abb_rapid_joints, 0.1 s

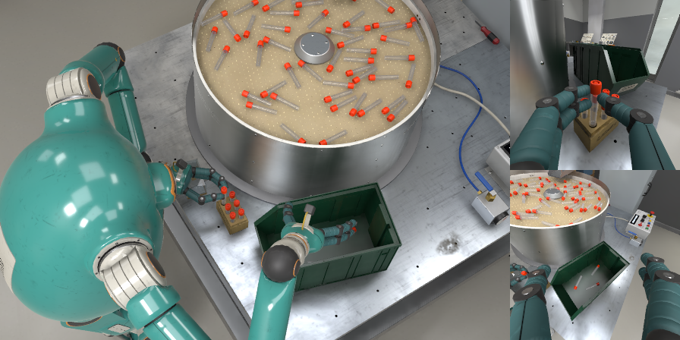R joints 35 69 12 134 -100 74 -84, 459 -227 1105, 65 50 -57, 68 -71 15, 126, tips 0 -75 146, 12 74 147, -12 74 147. L joints 37 55 -90 125 105 56 20, 332 56 811, 78 -62 -10, -62 -79 2, 8, tips 0 12 146, 12 -14 147, -12 -12 147. Torso joints 457. Base. Camera 13 -798 2522, 22 45 -87, 93 -37 4
T_ROB_R: MoveAbsJ [35.4,69.0,11.9,133.5,-99.6,73.7,-83.8], vmax, fine, tool0;
T_ROB_R: g_MoveTo 126.1;
T_ROB_R: Set_thumb [0.0,-74.9,145.6];
T_ROB_R: Set_index [11.5,73.6,146.7];
T_ROB_R: Set_middle [-11.5,73.6,146.7];
T_ROB_L: MoveAbsJ [36.7,55.0,-90.5,125.4,105.2,55.7,20.0], vmax, fine, tool0;
T_ROB_L: g_MoveTo 7.5;
T_ROB_L: Set_thumb [0.0,11.6,145.6];
T_ROB_L: Set_index [11.5,-14.1,147.2];
T_ROB_L: Set_middle [-11.5,-11.9,146.6];
Set_torso [456.5];
Set_base [0.0,0.0,0.0];

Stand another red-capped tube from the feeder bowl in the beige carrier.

T_ROB_L: MoveAbsJ [36.5,54.8,-90.5,124.9,104.9,55.7,20.3], vmax, fine, tool0;
T_ROB_L: g_MoveTo 0.0;
T_ROB_L: Set_thumb [0.0,0.3,140.7];
T_ROB_L: Set_index [11.5,-3.9,143.6];
T_ROB_L: Set_middle [-11.5,-3.8,143.4];
